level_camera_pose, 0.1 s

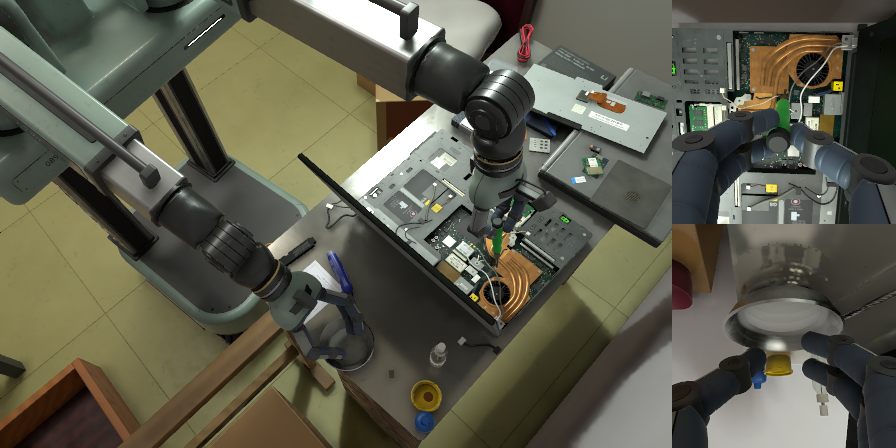R -60 783 220, 61 71 -36, 50 1 87, 26, tips 0 -22 146, 12 21 146, -12 21 147. L 181 689 363, 15 98 -12, -75 3 -66, 6, tips 0 11 145, 12 -12 146, -12 -13 146. Camera 828, -8 87 48, 100 10 0
R485696305561571464550501587026t500500500i500500500m500500500 L545672341515598488425503434006t500500500i500500500m500500500

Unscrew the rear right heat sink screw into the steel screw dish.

L546672341515598487401515497000t500485493i500510496m500515493
